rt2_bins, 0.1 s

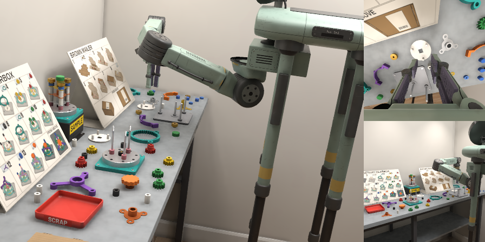R 631 -211 109, 0 1 -100, -23 -97 -1, 31. Base. Camera 124 1693 600, 18 -93 -31, -97 -22 10

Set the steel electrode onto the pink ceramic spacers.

0 129 111 120 128 128 122 189 128 128 128
